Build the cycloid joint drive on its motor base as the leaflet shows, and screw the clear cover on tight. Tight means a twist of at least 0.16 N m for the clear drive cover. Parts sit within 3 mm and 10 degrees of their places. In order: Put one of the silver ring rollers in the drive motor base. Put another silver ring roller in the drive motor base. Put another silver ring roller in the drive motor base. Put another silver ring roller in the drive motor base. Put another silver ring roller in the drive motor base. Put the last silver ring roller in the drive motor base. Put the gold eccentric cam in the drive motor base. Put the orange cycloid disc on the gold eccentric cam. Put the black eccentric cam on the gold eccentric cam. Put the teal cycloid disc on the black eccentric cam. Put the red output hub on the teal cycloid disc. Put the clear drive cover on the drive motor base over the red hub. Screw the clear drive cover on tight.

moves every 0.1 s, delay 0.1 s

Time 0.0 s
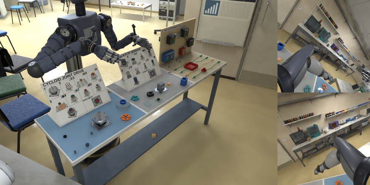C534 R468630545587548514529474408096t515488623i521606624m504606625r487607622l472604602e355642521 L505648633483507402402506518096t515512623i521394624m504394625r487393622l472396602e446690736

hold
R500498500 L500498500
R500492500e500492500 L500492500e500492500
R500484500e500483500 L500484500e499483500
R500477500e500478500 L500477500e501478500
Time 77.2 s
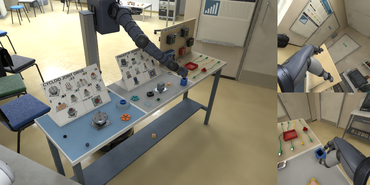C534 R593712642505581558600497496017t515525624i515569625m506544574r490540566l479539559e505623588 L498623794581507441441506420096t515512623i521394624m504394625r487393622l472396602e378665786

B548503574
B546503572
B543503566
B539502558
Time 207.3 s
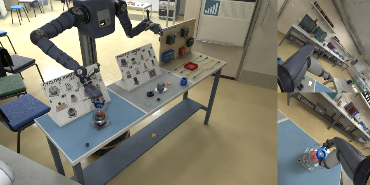C534 R437698517500600500577500436041t515520624i524576625m506576625r490543556l478542551e354607554 L528623645471507405405506530096t515512623i521394624m504394625r487393622l472396602e481665755

R501512500
R501516500
R500518500
R500516500
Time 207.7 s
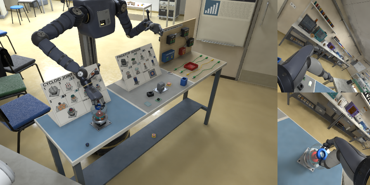C534 R437703516500600500577500436041t515520624i524576625m506576625r490543556l478542551e356609553 L528623645471507405405506530096t515512623i521394624m504394625r487393622l472396602e481665755

R500513501
R500509500
R500507500
R500505500
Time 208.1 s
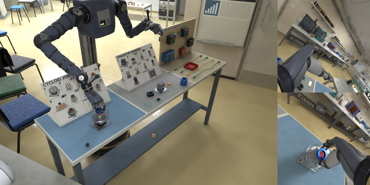C534 R437709516500600500577500436041t515520624i524576625m506576625r490543556l478542551e358612553 L528623644471507405405506530096t515512623i521394624m504394625r487393622l472396602e481665755

R500504500
R500505500
R500505500
Re504499498
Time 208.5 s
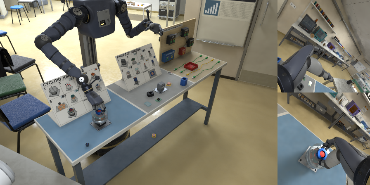C534 R437712516500600500577500436041t515520624i524576625m506576625r490543556l478542551e359614553 L528623645471507405405506530096t515512623i521394624m504394625r487393622l472396602e481665755

hold
R500501499
hold
R499501500500502500500t500517496i499493499
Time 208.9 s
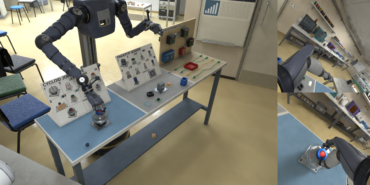C534 R437712517500600500577500436041t516519625i524575625m506576625r490543556l478542551e360613552 L528623645471507405405506530096t515512623i521394624m504394625r487393622l472396602e481665755

R499501500500516501500
R499501499500532501500t500515497m500493498
R500501499500541500500i499493499
R499501499500546500500
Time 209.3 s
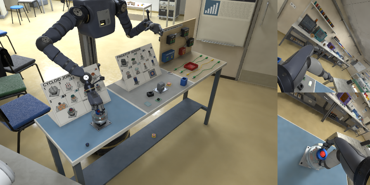C534 R438712517500600500553500415041t515520624i524576625m506576625r490543556l478542551e360616553 L528623645471507405405506530096t515512623i521394624m504394625r487393622l472396602e481665755

R499501499500548500500i499494499m500494498 L500500499
R499501499500548501500e528519498
R498501499500547501500
R498501499500547501500
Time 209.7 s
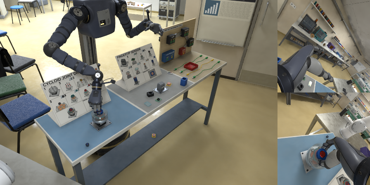C534 R438712516501600500484500401041t515519624i524575625m506576625r490543556l478542551e369625553 L528623645471507405405506530096t515512623i521394624m504394625r487393622l472396602e481665755

R498501500500547501500
R498501500501547501500e536517503
R498501500501547501500
R498501500500547501500
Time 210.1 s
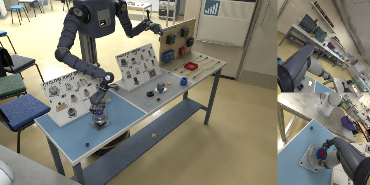C534 R438712516501600500422501437041t515519624i524575625m506576625r490543556l478542551e384633554 L528623645471507405405505530096t515512623i521394624m504394625r487393622l472396602e481665755

R498501500500547501500
R498501500501547500500
R499501500501544500500e533502505
R499501501500539500500
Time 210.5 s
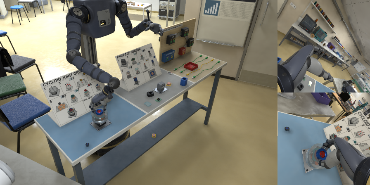C534 R438713516500600500400500504041t515519624i524575625m506575624r490543556l478542551e399638557 L528623644471507405405505530096t515512623i521394624m504394625r487393622l472396602e481665755

R499501501500525500500
hold
R499501501500501500500
hold
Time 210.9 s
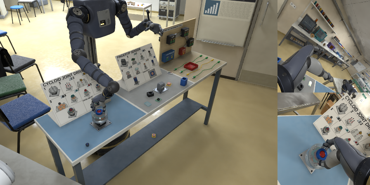C534 R438713516500600500406500534041t515519624i524575625m506575624r490543556l478542551e407638558 L528623644471507405405505530096t515512623i521394624m504394625r487393622l472396602e481665755

Rt501512498i499496500m500496500
R499499501t500505500i500498500m500499500
R499498501500497500500t500499500i500501500m500501500
R499498500500482500500t499498500i500502500m500502500
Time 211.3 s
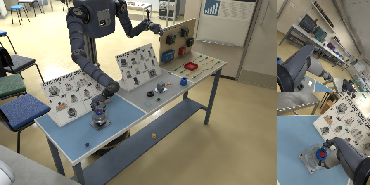C534 R438712516500600500406500534043t516517625i524575626m506575625r490543556l478542551e407638558 L528623644471507405405505530096t515512623i521394624m504394625r487393622l472396602e481665755

R499498500500464500500t499498500i500504500m500504500
R499499500500453499500t499497500i500505500m500505500e466495492
R499500500500449499500t499494500i500505500m500505500r500499502l500499501
R500500500500449500500r500498506l501498505
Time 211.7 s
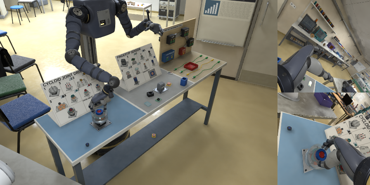C534 R437712516500600500405500469053t515513625i524581625m506581625r490543556l478542551e393636555 L528623645471507405405506530096t515512623i521394624m504394625r487393622l472396602e481665755

R500501500500449500500t500497500r500498504l500499504
R500500500500448499500r500497504l500499503
R500500500500449499500r500498504l501498503e461478495
R500499500500449499500l501498503
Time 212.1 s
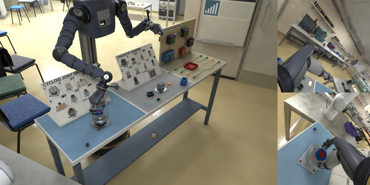C534 R437712516500600500447500415057t515510625i524582625m506582625r490540561l478540555e381632554 L528623644471507405405506530096t515512623i521394624m504394625r487393622l472396602e481665755

R500499500500449499500
R500500500499451499500r500501501l500500502
R500500499500456499500t500503500i500497500m500497501r500501502l500501502
R500500499500473499500t500511500i500488500m500489501
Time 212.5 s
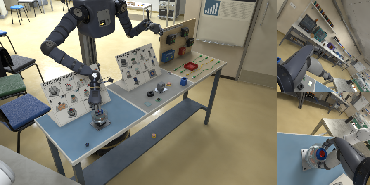C534 R437712517499600500520500402057t515510625i524582625m506582625r490539565l479538558e366622553 L528623644471507405405506530096t515512623i521394624m504394625r487393622l472396602e481665755

R500501498500493499500t500511500m500488501
R501502499500516499500t500511500i499500500m500494500e509505498
R501502500500536500500t500500499i499499499m500499498
R500501501500547500500t501506498i499496499m500497498r500500498l500500498
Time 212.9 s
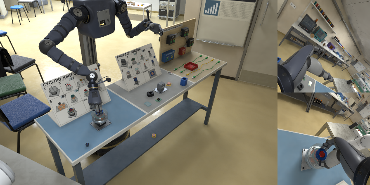C534 R437712516500600500518500402043t514518625i524577626m506575626r490540566l479539560e364620553 L528623644471507405405506530096t515512623i521394624m504394625r487393622l472396602e481665755

R500501500500551500500t502511498i499492499m500494498r500500497l501500497
R501501499500553500500t502511498
R501500500500553500500t502513498i499491499m499492498r500500497l501501497e541520502
R500500500500553500500t502514498r500500497
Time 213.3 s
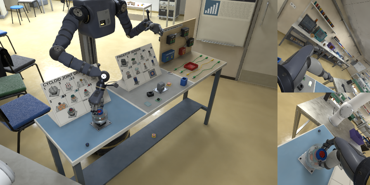C534 R437713516501600500438500422042t514518624i524575625m506574625r490540563l479539557e381632554 L528623645471507405405506530096t515512623i521394624m504394625r487393622l472396602e481665755

R500500499501553500500l500500498
R501500500501553501500t502515498r500500497l500500498 L500500500
R501500500500553501500
R500500500500551500500m500494499r500501497l500501498e538503505
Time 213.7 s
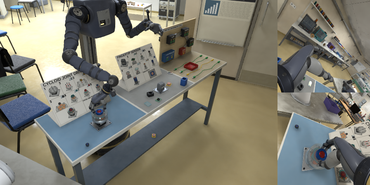C534 R437713516500600500402500480041t514518624i524574625m506574625r490540560l479540554e394637556 L528623645471507405405506530096t515512623i521394624m504394625r487393622l472396602e481665755

R500500500500545500500
R500500500500528501500
R500500500500511500500t504515497r500501498l500501498
hold
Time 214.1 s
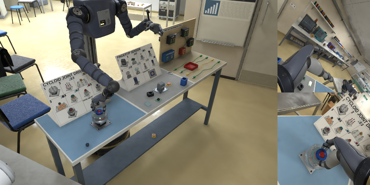C534 R438713517500600500405500533041t514518624i524574626m506574625r490541558l479541553e407638558 L528623645471507405405505530096t515512623i521394624m504394625r487393622l472396602e481665755

R499500500500500500500
Rt503512498i499494499m500495499r499501500
R500499499t501505500i500498500m500498500r499500500
R500498499500498500500t499500500i500501500m500501500r500500501l500500501
